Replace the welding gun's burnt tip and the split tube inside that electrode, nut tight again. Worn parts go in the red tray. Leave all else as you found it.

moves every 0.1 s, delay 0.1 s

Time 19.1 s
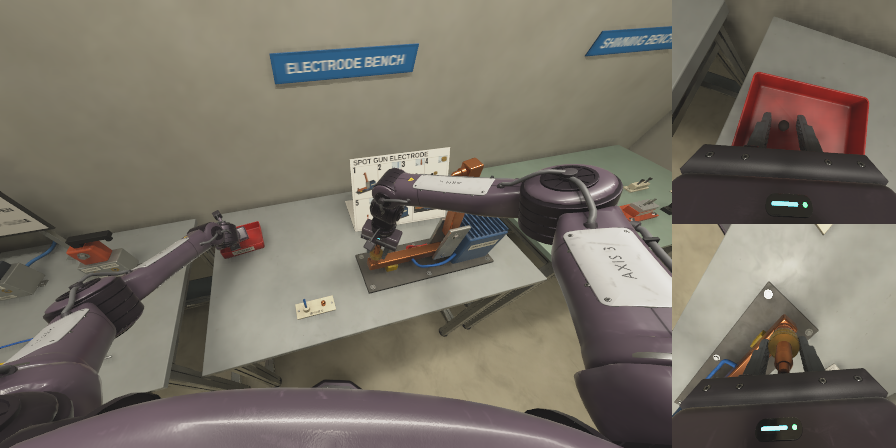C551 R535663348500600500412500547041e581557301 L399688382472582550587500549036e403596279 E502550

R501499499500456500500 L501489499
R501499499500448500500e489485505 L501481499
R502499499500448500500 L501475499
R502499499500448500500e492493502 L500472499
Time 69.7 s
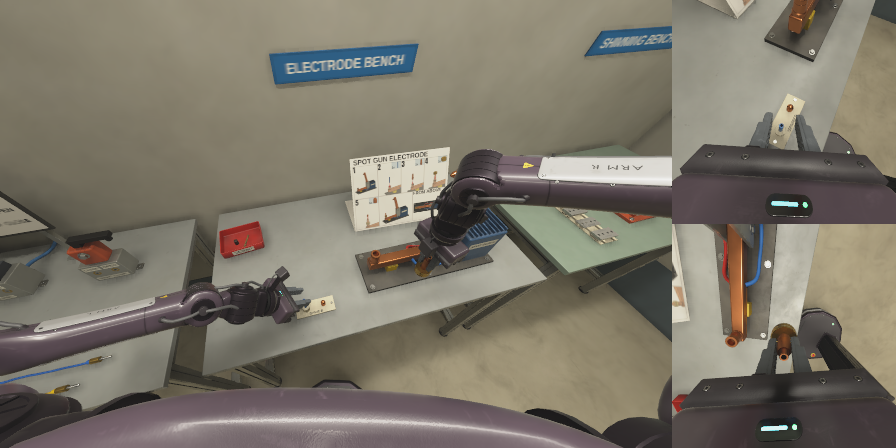C551 R561633322500600500546500411019e612532278 L479666314553576538558500419032e379581256 E502550

hold
hold
hold
hold
hold
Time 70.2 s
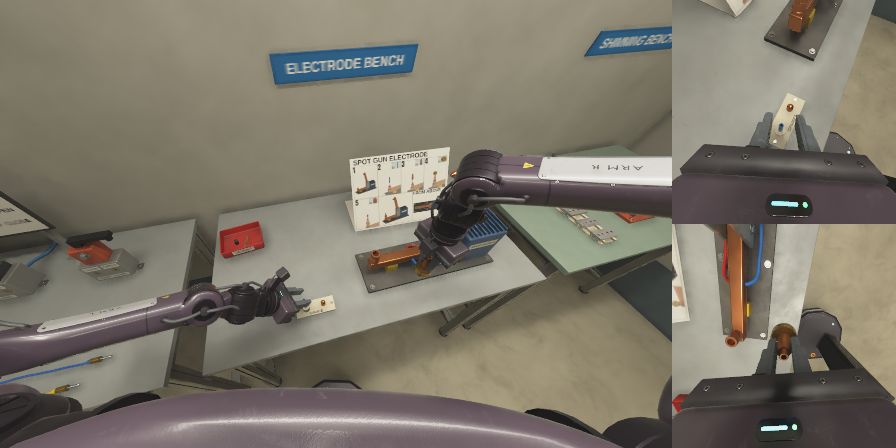C551 R561633322500600500546500411019e612532278 L479666314553576538558500419032e379582256 E502550

hold
L500500499
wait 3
L500502499500500500490
L500505499
L500510500
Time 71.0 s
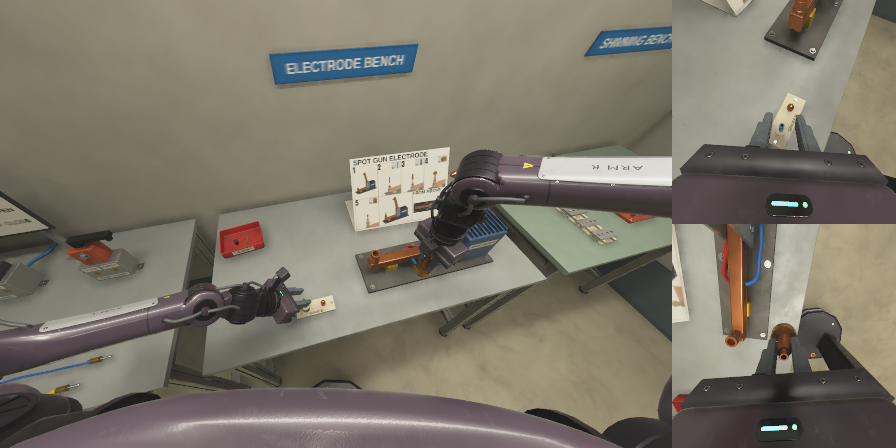C551 R561633322500600500546500411019e612532278 L479667314553576538558500419032e380582256 E502550

L500514500500499500500
L500516500
L501515499500499500500
L500511499
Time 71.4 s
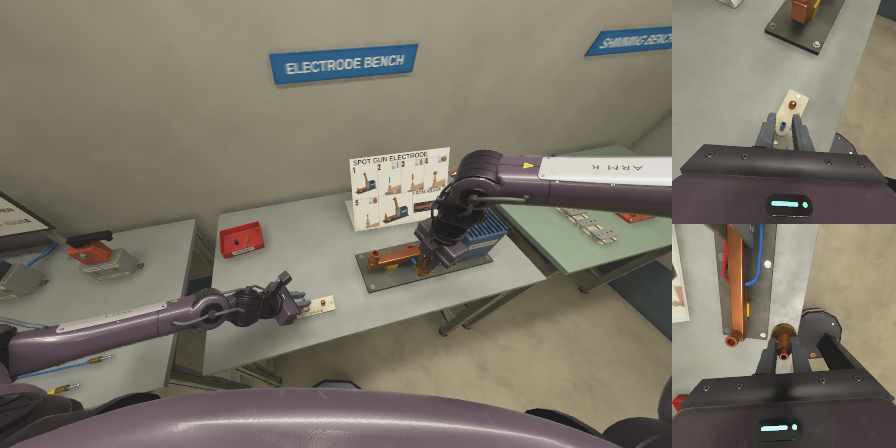C551 R561633322500600500546500411019e612532278 L479673315552576538559500419022e381585257 E502550

L500507499
hold
hold
L500499499500500500478
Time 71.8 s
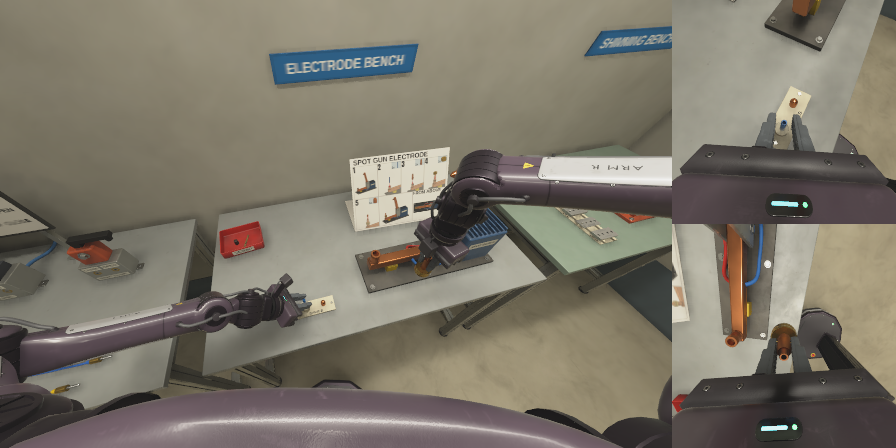C551 R561633322500600500546500411019e612532278 L479676315552576538560500420022e382587257 E502550

hold
hold
hold
hold
hold
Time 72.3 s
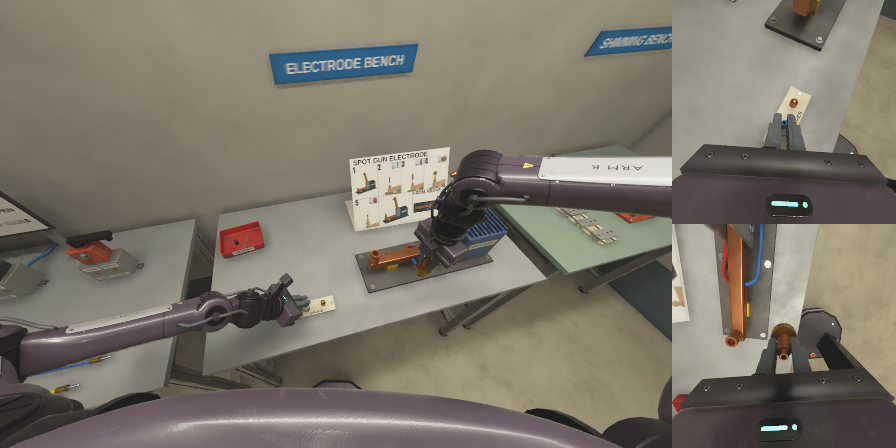C551 R561633322500600500546500411019e612532278 L479676315552576538560499420006e382587257 E502550

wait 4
L500500498
hold
hold
L500497498
L500492498
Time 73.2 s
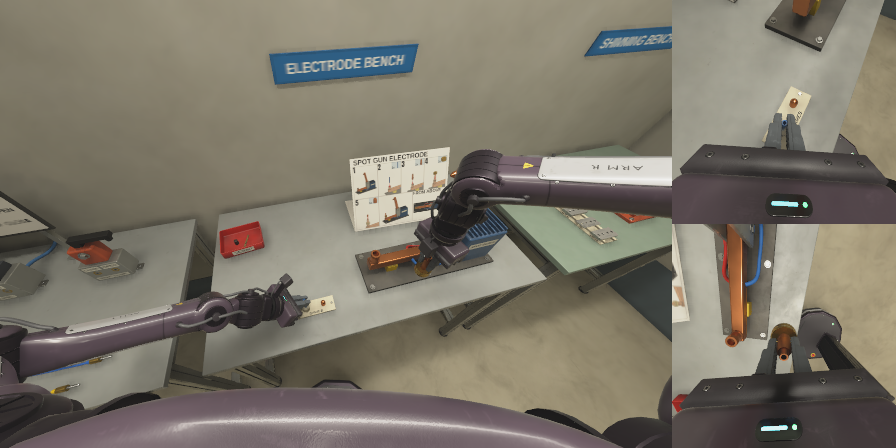C551 R561633322500600500546500411019e612532278 L479676315552576538560500420006e382587257 E502550

L500486498
L500481498
L502478499
L506477502
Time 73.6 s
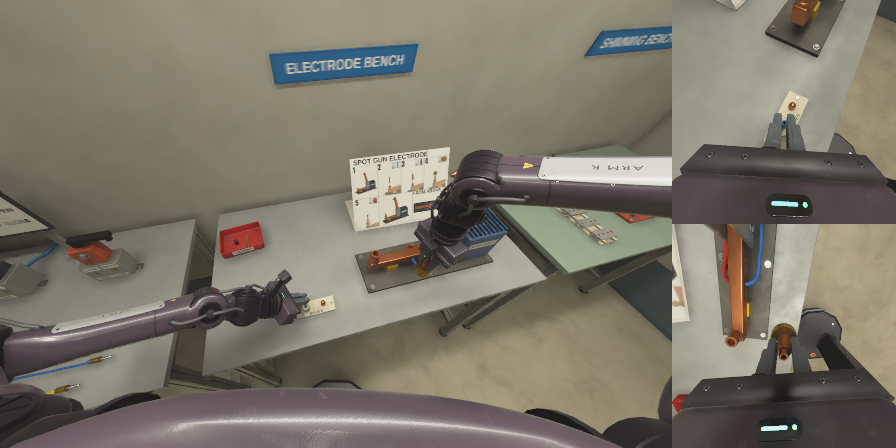C551 R561633322500600500546500411019e612532278 L479670314552576538560500420006e381584256 E502550

L515477509
L524478514500499500500
L533479520
L539480524
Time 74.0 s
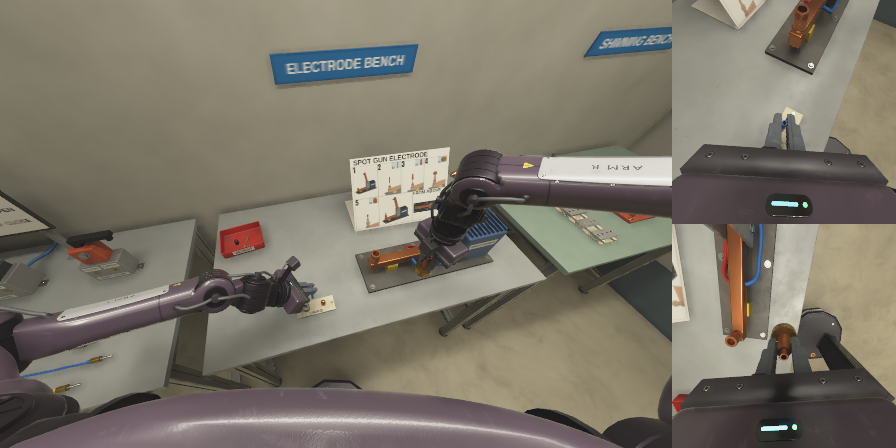C551 R561633322500600500546500411019e612532278 L485661318552576539560499420006e383585261 E502550

L541480525500499501500
L542479523
L541479523
L541479523501499500500
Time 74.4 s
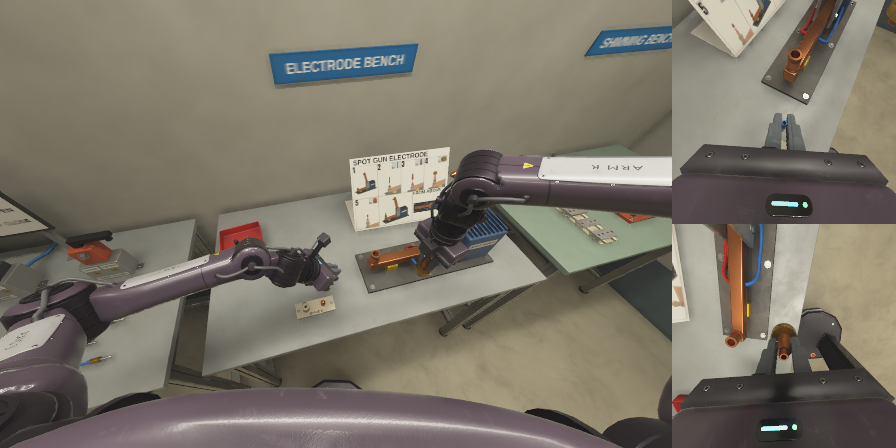C551 R561633322500600500546500411019e612532278 L503653329551577539561500421006e395592275 E502550

L541479524
L540480524
L536484522
L533487519
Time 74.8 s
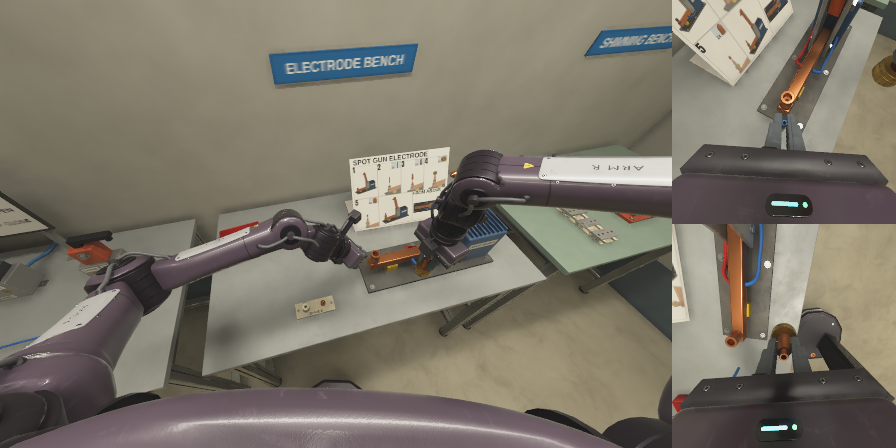C551 R561633321500600500546500411019e612532278 L523643341550577540562500421006e413594288 E502550

L527493515500499500500
L522498512
L515504509
L510506506
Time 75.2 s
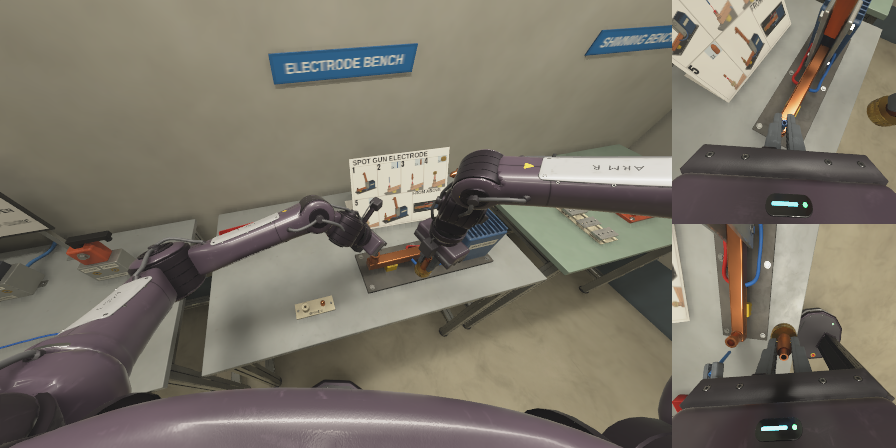C551 R561633321500600500546500411019e611532277 L535642348550577540562500422006e426593295 E502550

L505510503
L501513500
L498513499
L498511499
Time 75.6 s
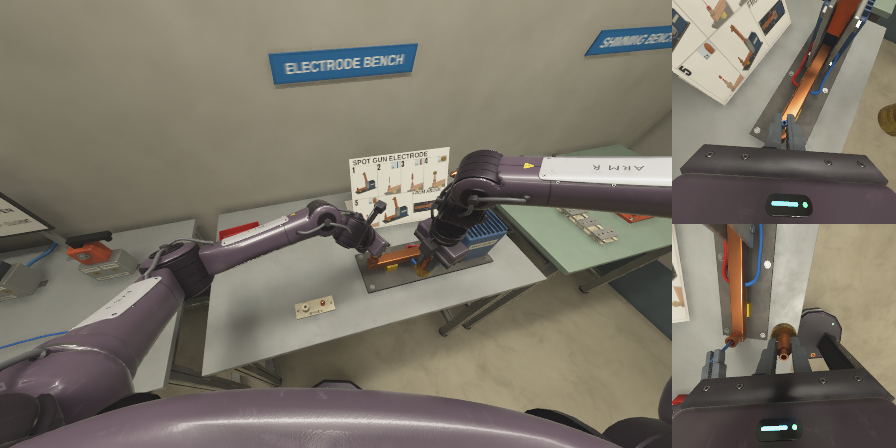C551 R561633321500600500546500411019e611532277 L537647350550577540562500422006e430594295 E502550

L498509498
L499505498
hold
L499500499
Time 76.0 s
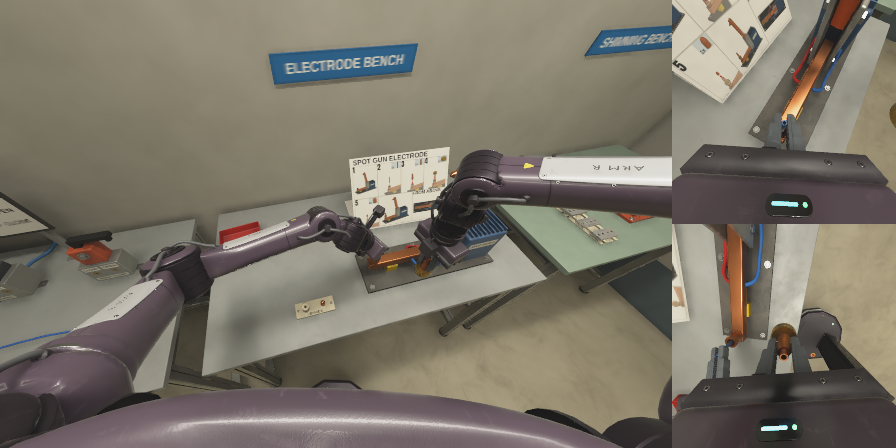C551 R561633321500600500546500411019e611532277 L537650350550577540562500422006e430595294 E502550

hold
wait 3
L498498499
L497498499
hold
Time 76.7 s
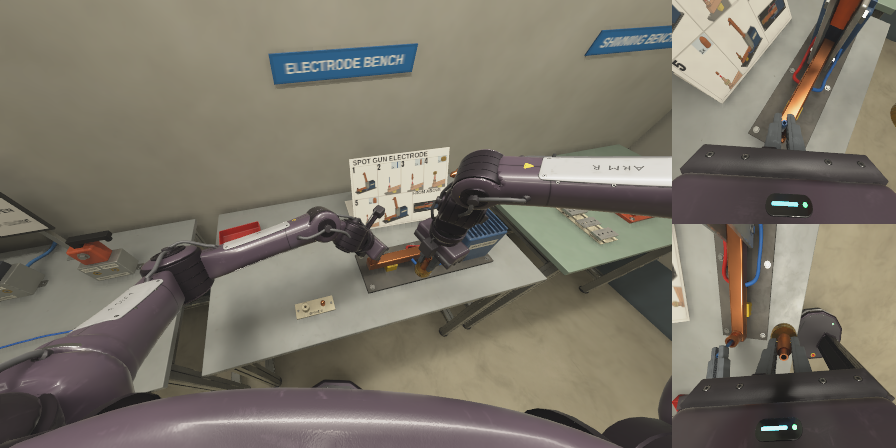C551 R561633321500600500546500411019e611532277 L537650350550577540562500422006e430595294 E502550

hold
hold
L499500498
L499502498
L499504499
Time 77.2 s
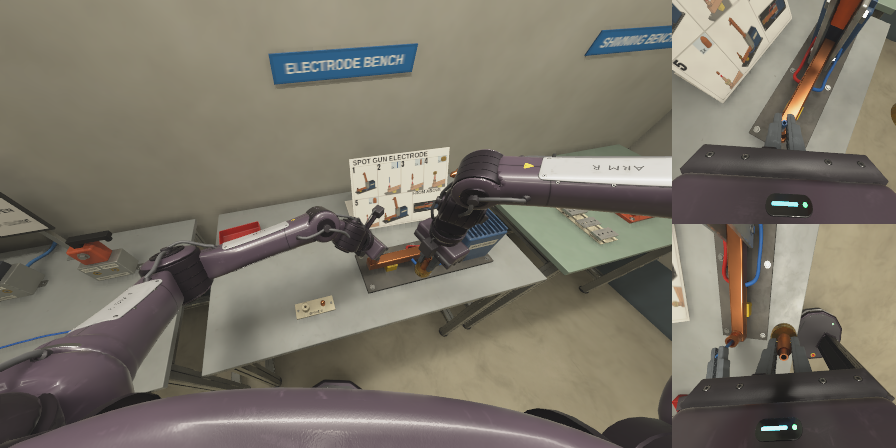C551 R561633321500600500546500411019e611532277 L536650350550577540562500422006e429595294 E502550

L499504499
L498504498
L498505498
L499505499
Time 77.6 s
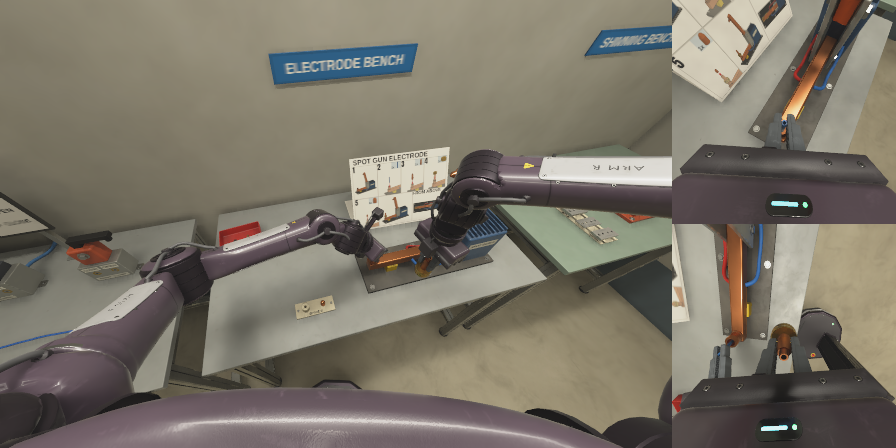C551 R561633321500600500546500411019e611532277 L536653350550577540562500422006e429596294 E502550

L499505499
L499504498
L499504498
L499503499
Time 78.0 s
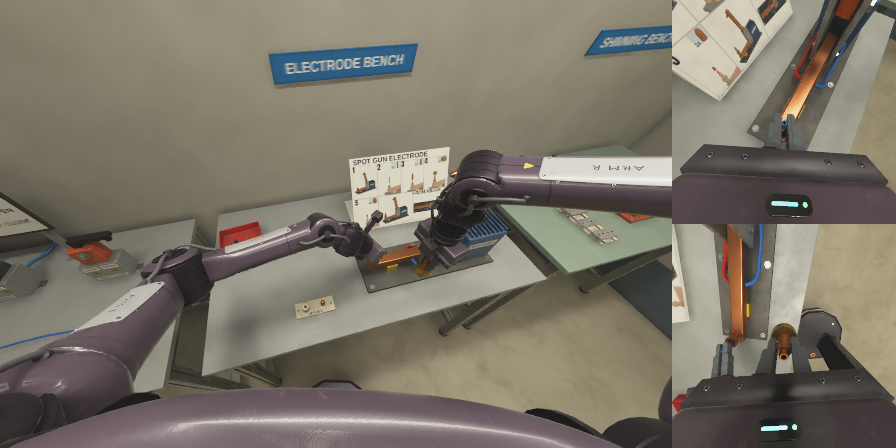C551 R561633321500600500546500411019e611532277 L536655350550577540562500422006e430596294 E502550

L499501499500500499500
hold
hold
L499501499500500500512
hold
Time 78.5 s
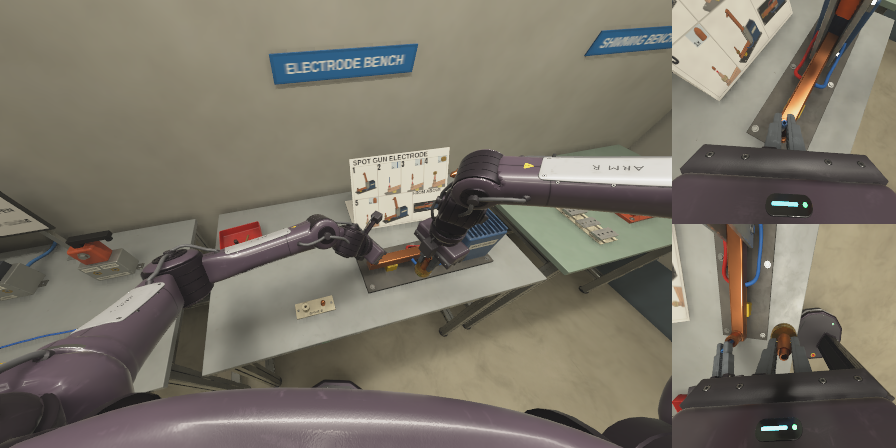C551 R561633322500600500546500411019e612532278 L537656350550576540562500422006e430596294 E502550

hold
L499500499
L498498498500500500516
L495495496
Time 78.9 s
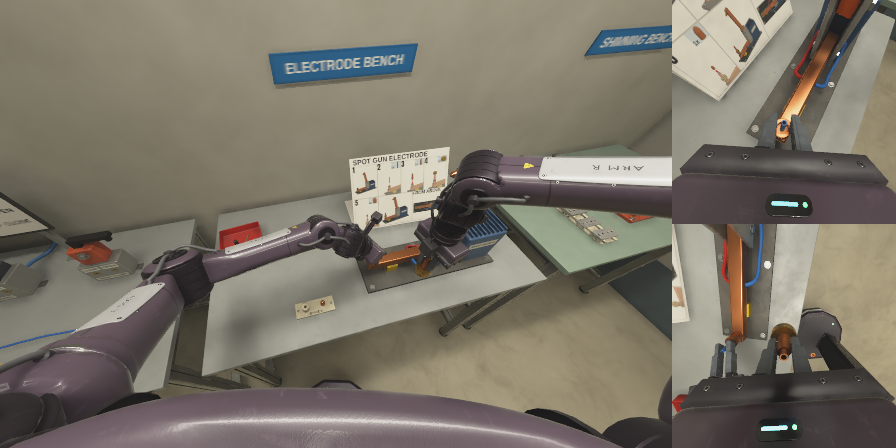C551 R561633321500600500546500411019e611532277 L536656350550576540562500422018e430597293 E502550

L492491494
L487485489
L481483485
L474489480
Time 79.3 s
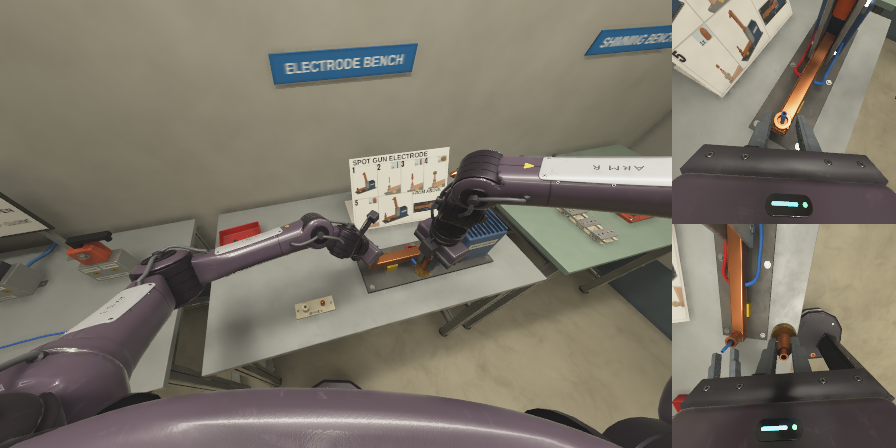C551 R561633321500600500546500411019e611532277 L533652347550576540562500422034e426596293 E502550

R498498499 L469498476
R493498504500501500500 L464508473
R487498511500503500500 L461516472
R477498521500505500500 L459519471
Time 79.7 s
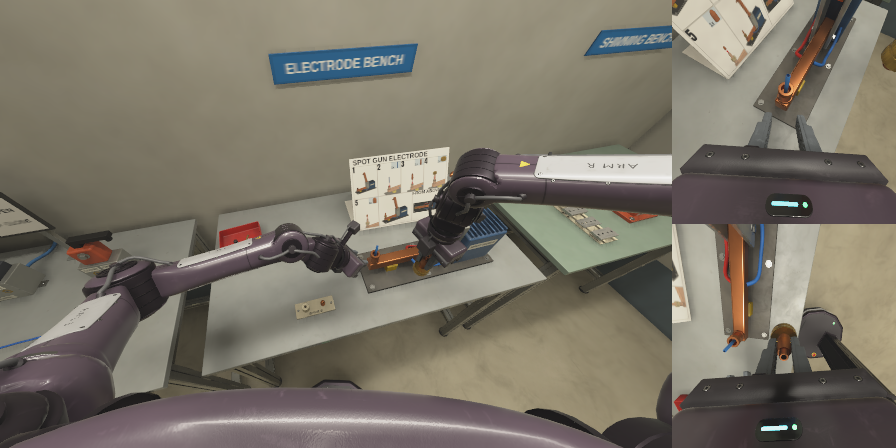C551 R559633323500600500544500410019e610532279 L518652336550577540563500422034e411595287 E502550

R468498530500507500500 L459519471500501500500
R464499534500508500500 L459519471
R463499534501508500500 L460519472
R467499530501506500500 L466520475
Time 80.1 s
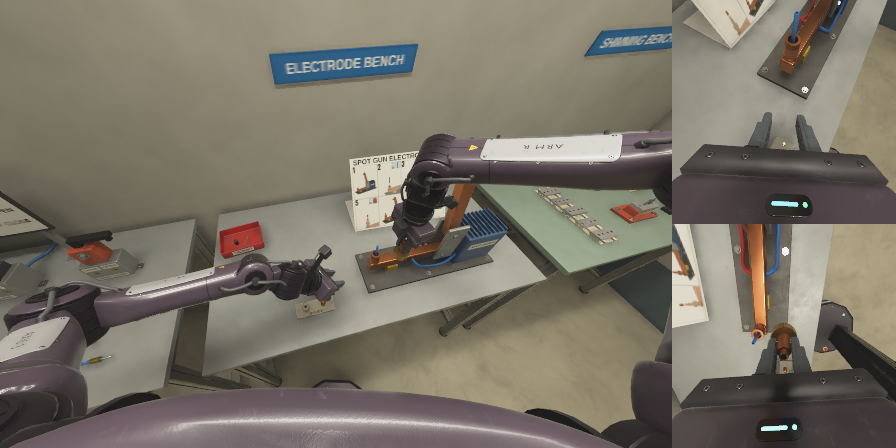C551 R546634337500600499534499406019e598532290 L501661324550577540562500421034e395593274 E502550

R474499524501504500500 L474521480
R483501517 L486522488
R490504511 L496524495
R496506506 L503523500
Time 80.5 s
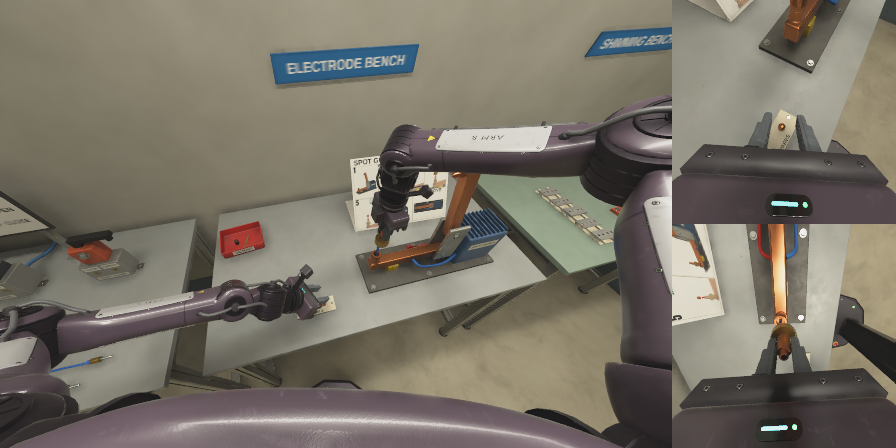C551 R536635347500600500530500405019e586535298 L492671318551576540562500421034e388590265 E502550

R500507502 L504521501
R501505499500501500500 L503515501
R501502498 L502509500
L501504499
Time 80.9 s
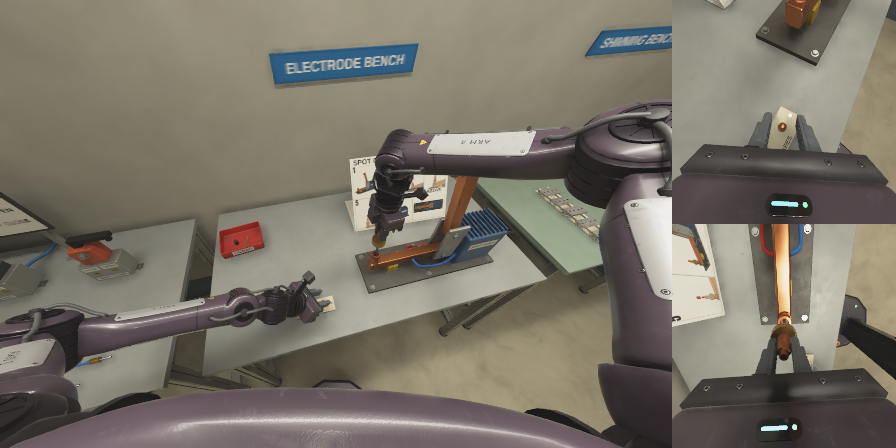C551 R534638348500600500529500404019e582537299 L492679318550577540562500421034e391594265 E502550

hold
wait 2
R501499499
hold
R502499498 L502500499
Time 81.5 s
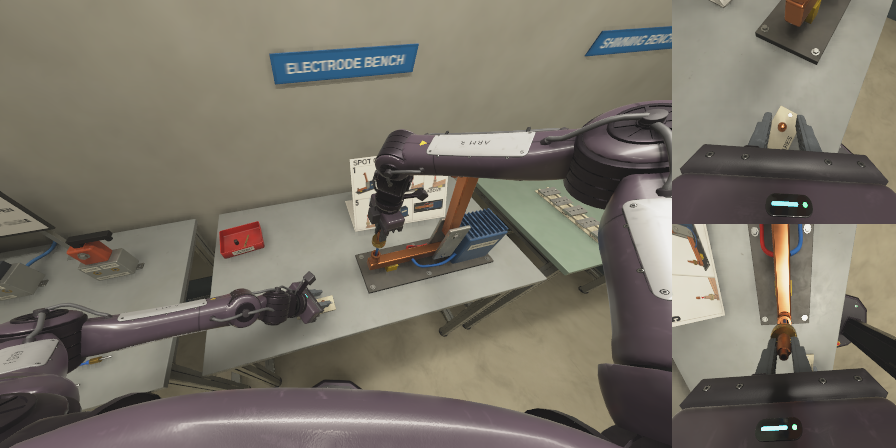C551 R535638348500600500529500404019e582537299 L492680318550577540562500421034e391595265 E502550

R502499498
R502499498 L501499499
L501499499
hold
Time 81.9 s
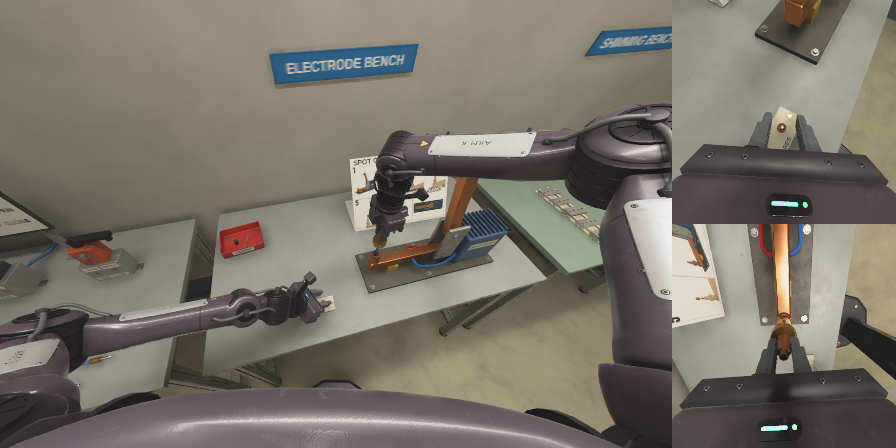C551 R535638348500600500529500404019e583537299 L493680318550577540562500421034e392595265 E502550

hold
R500500499
R500502499
R500503498
R500503498
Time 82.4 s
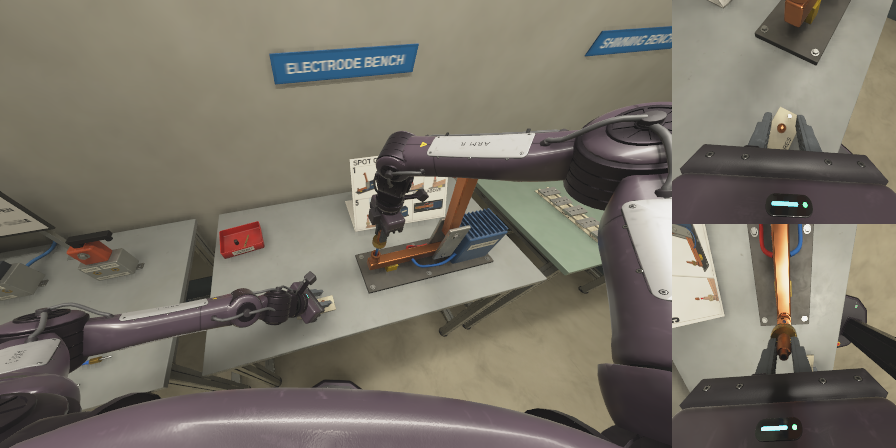C551 R535639348500600500529500404019e583537299 L493680318550577540562500421034e392595265 E502550

R500504498
R500504498
R500503498
R501503499
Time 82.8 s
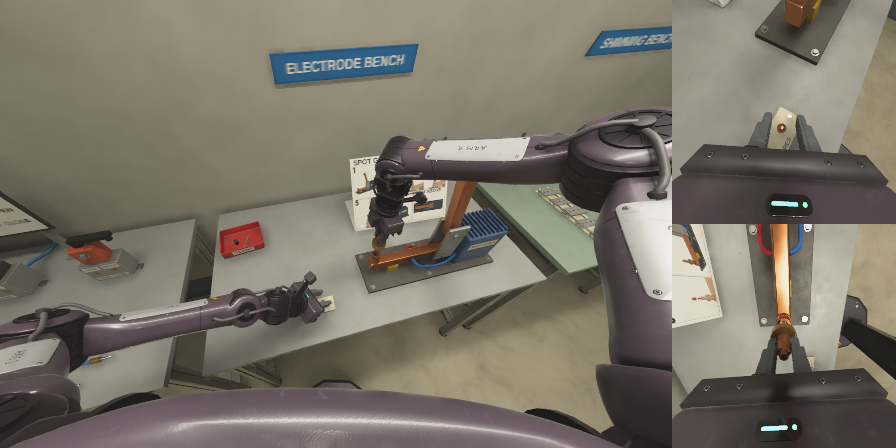C551 R535641348500600500529500404019e582539299 L493680318550577540562500421034e392595265 E502550

R501504499
R501504499
R501504498
R500504498
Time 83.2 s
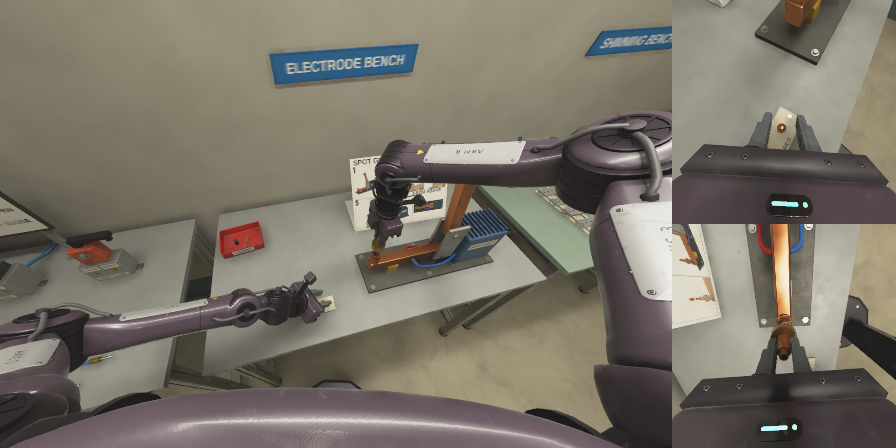C551 R535643348500600500529500404019e582540300 L493680318550577540562500421034e392595265 E502550

R500504498
R501503499
R501503499
R500503499
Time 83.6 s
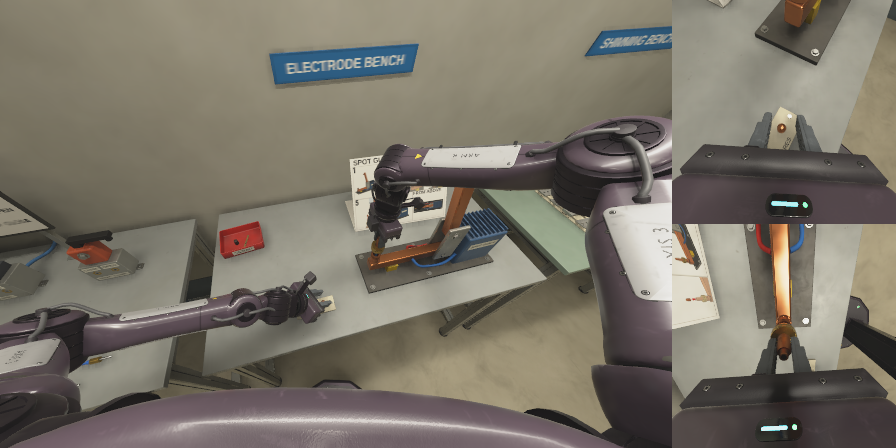C551 R535646348500600500529500404019e582541300 L493680318550577540562500421034e392595265 E502550

R500504498
R501504498
R501504498
R501503499
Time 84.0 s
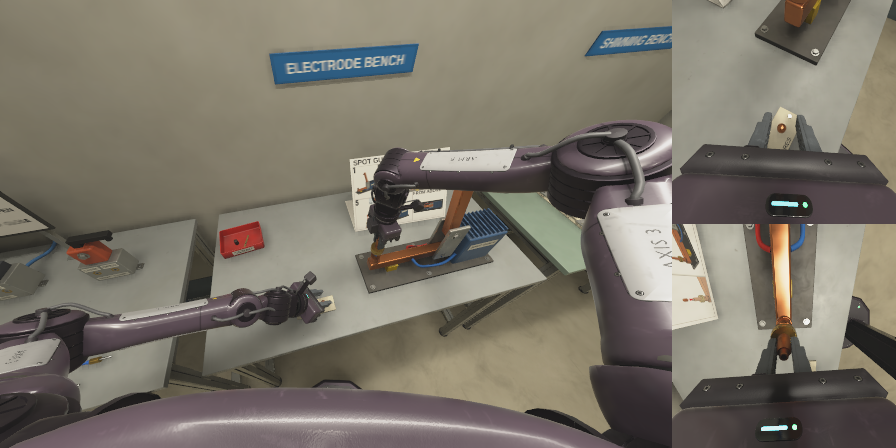C551 R535648348500600500529500404019e581543301 L493680318550577540562500421034e392595265 E502550

R500503499
R500504499
R501503498
R501501497
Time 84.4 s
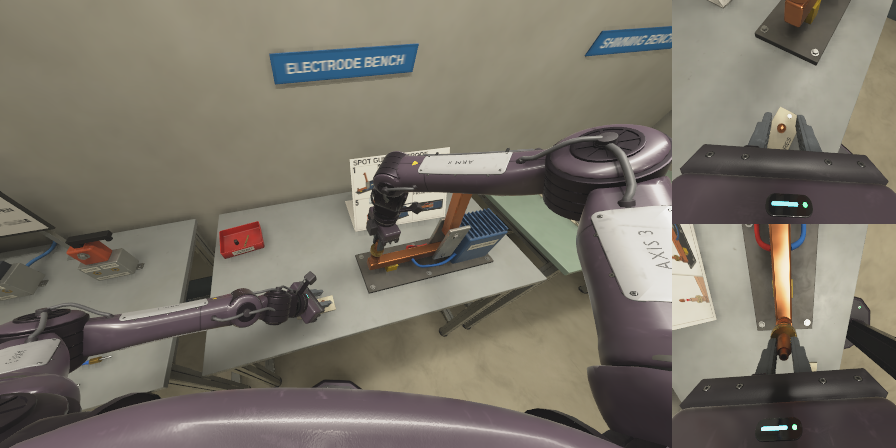C551 R535651348500600500529500404019e581544301 L493680318550577540562500421034e392595265 E502550

hold
R502499498
R502500499
R501500500
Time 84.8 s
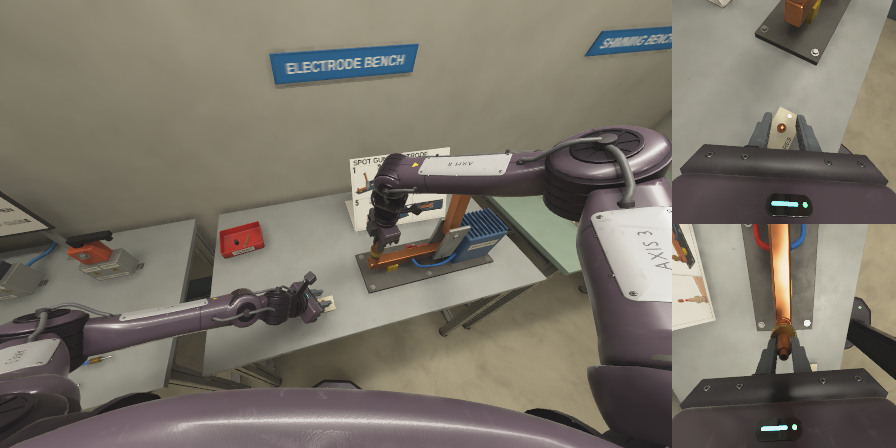C551 R535651348500600500529500404019e581544301 L493680318550577540562500421034e392595265 E502550

R500500501
R499500501
R499500499
R499500498
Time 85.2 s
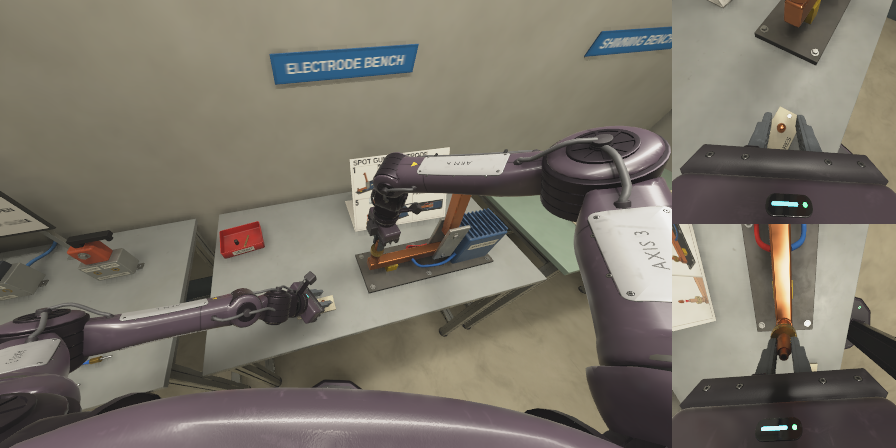C551 R535651349501600500529500404019e580545301 L493680319550577540562500421034e392595266 E502550

R499500497
hold
R500501497
R501502498
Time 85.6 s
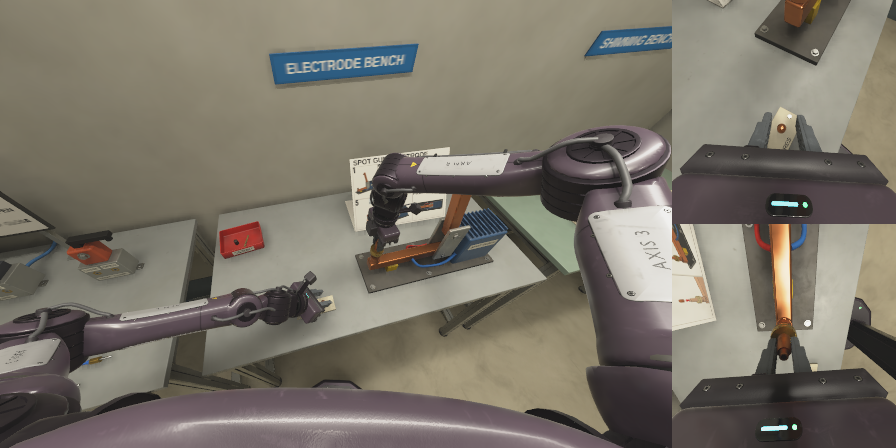C551 R535651348501600500529500404019e580544301 L493680318550577540562500421034e392595265 E502550

R501504498
R501506498
R501499499500500500500
hold
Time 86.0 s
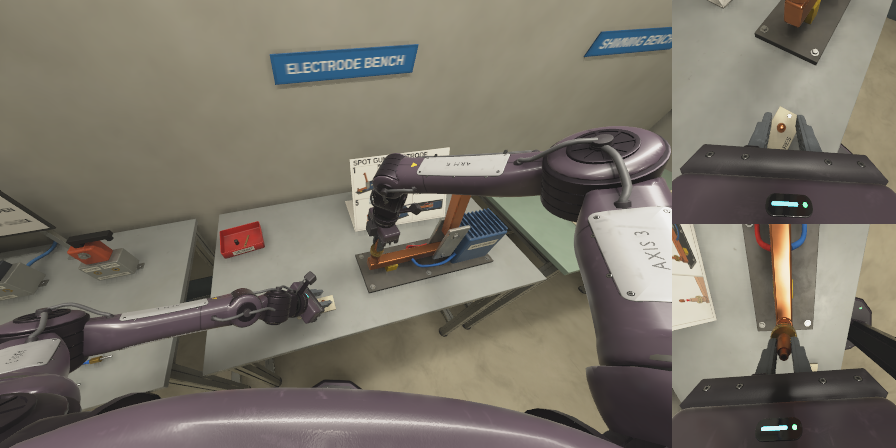C550 R535651349501600501529501404019e581545302 L493680319550577540562500421034e392595266 E502550

hold
hold
hold
hold
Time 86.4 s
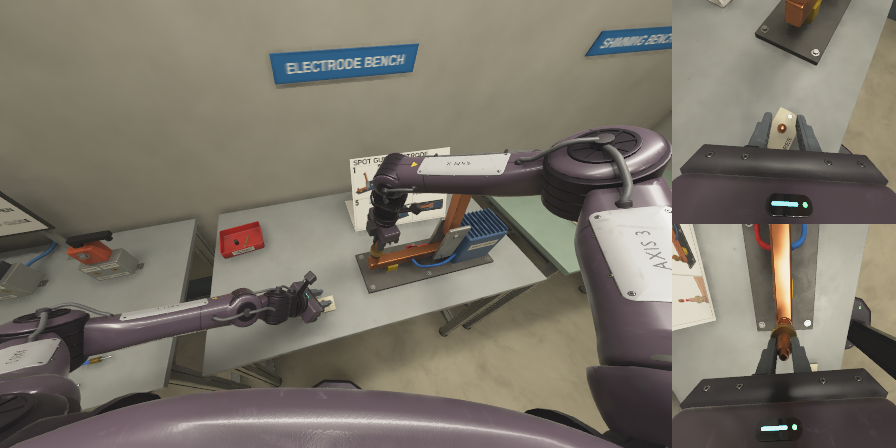C551 R535651348501600500529500404019e581544301 L493680319550577540562500421034e392595265 E502550

hold
R501499497
R500500497
R501500497
R501500497499500501500
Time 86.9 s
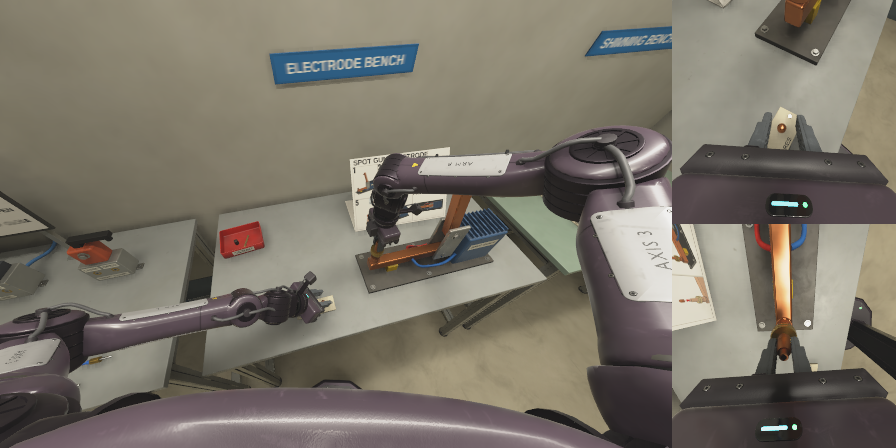C551 R535651348501600501529501404019e581544301 L493680318550577540562500421034e392595265 E502550

R502500498
R502500499
R501500499
hold
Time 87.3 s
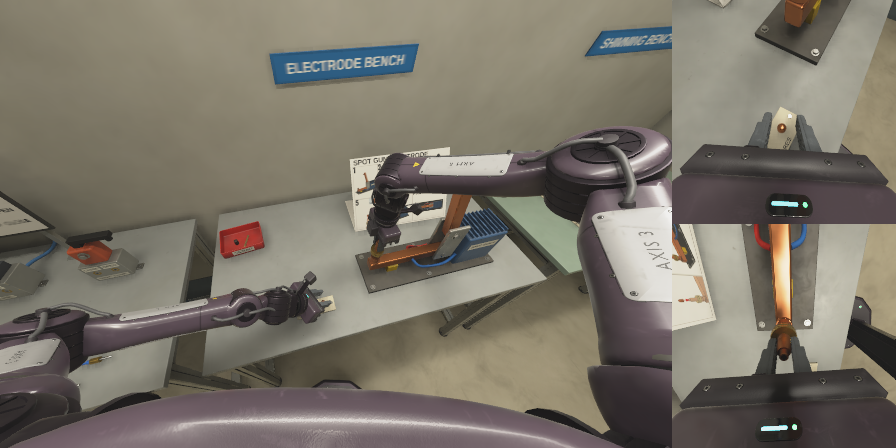C551 R535651348500600500529500404019e581544301 L493680318550577540562500421034e392595265 E502550

R500500499
hold
R499501499
R499501498
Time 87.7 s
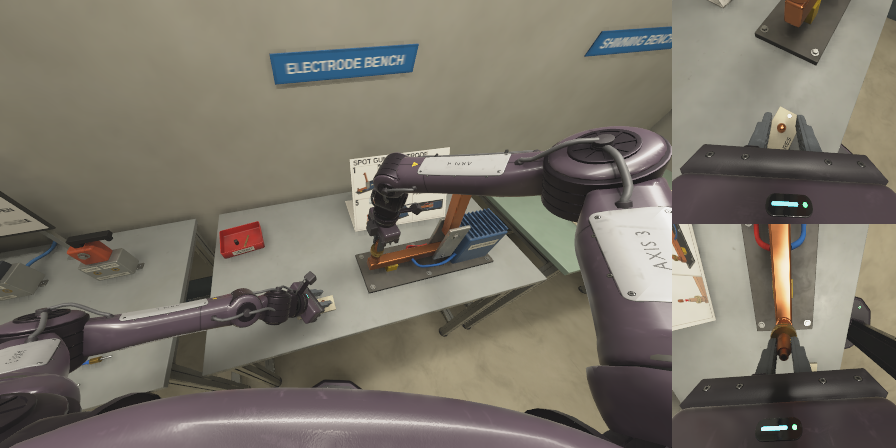C551 R535651348500600500529500404019e581545301 L493680318550577540562500421034e392595265 E502550

hold
R500501497
R500502497
R501504498
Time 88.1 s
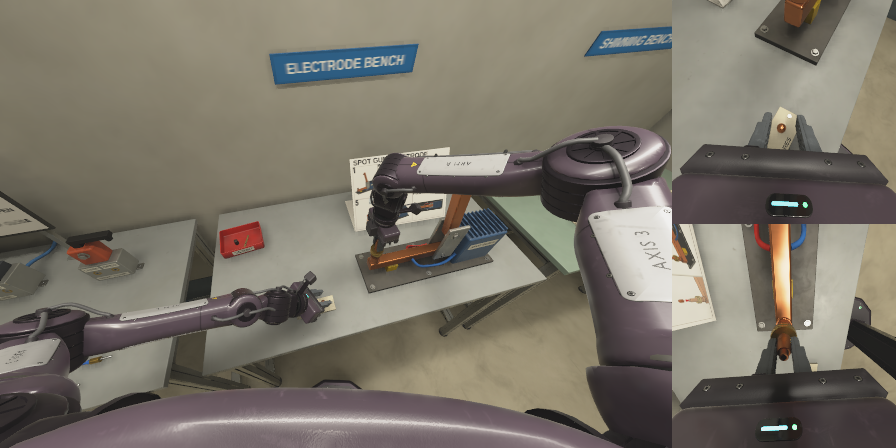C551 R535651348501600500529500404019e581544301 L493680319550577540562500421034e392595265 E502550

R501505498
R501507498
R501509498
R501499499500500500500
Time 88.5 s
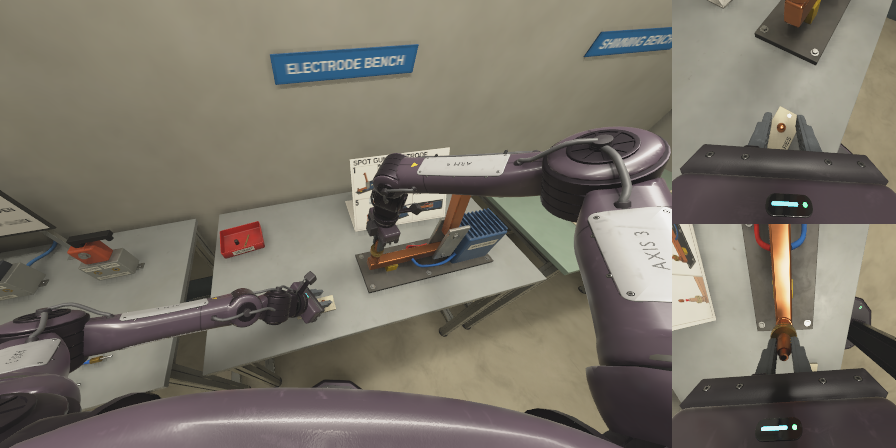C550 R535651349500600500529500404019e581545302 L493680319550576540562500421034e392595266 E502550

hold
hold
R502498499
hold
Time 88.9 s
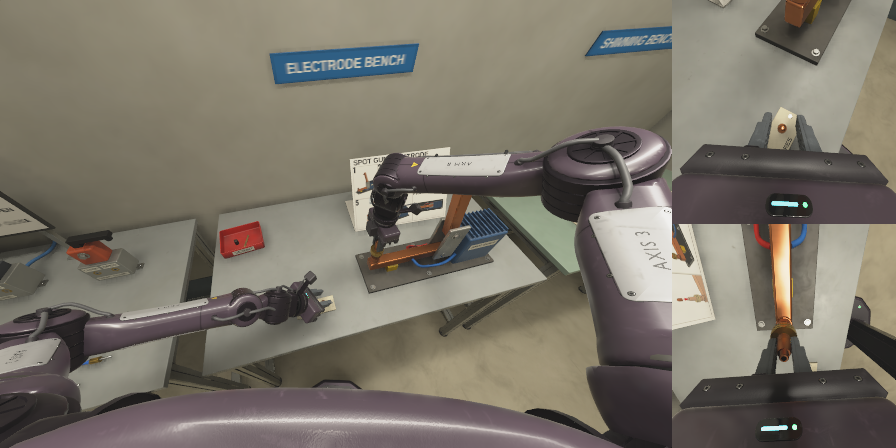C551 R535651348500600500529500404019e581545301 L493680319551577540562500421034e392595265 E502550

hold
hold
R503498499
R504499499
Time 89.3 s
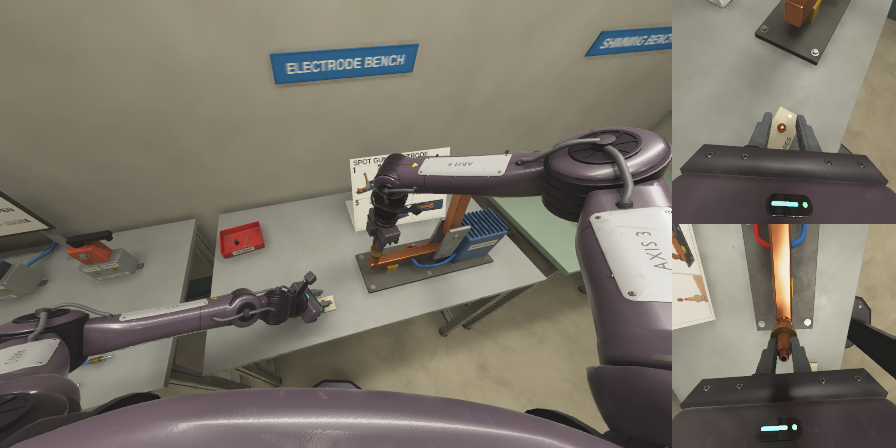C551 R535651348500600500529500404019e581545301 L493680318550577540562500421034e392595265 E502550

R503499500
hold
R500500500
hold
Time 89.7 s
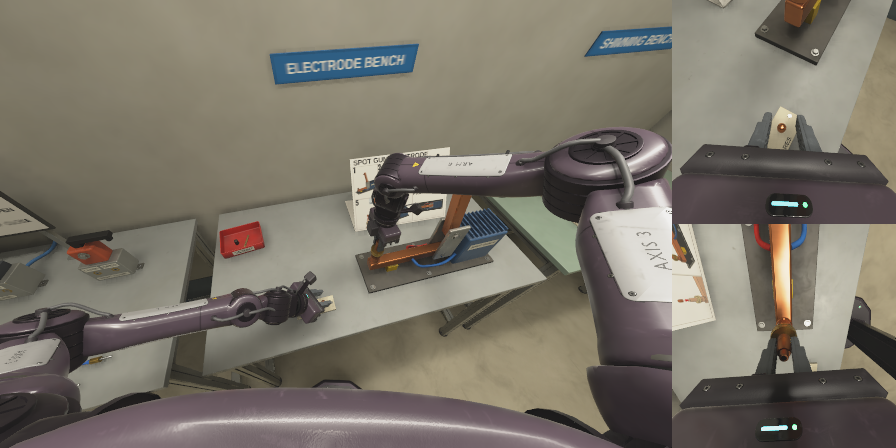C551 R535651348500600500529500404019e581545301 L493680318550577540562500421034e392595265 E502550

R499500498
hold
R500500497
R501500496
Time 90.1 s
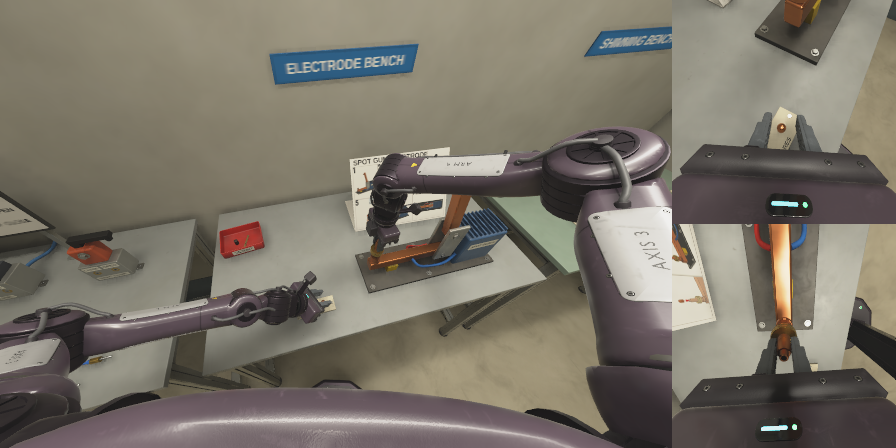C551 R535651348501600500529500404019e581545301 L493680319550577540562500421034e392595266 E502550

R502500497
R503500498
hold
R503500499
